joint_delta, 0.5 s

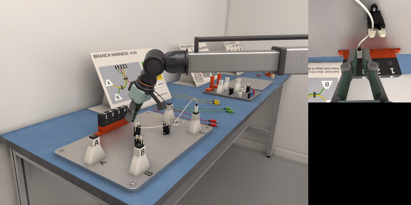R joints -30 87 212 246 -14 -65 33, 943 458 67, 43 0 -90, 0 100 0, 10. Torso joints 679. Base. Camera 391 1114 383, 54 -79 -29, -82 -57 2

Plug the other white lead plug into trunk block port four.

R519503503503508502479490
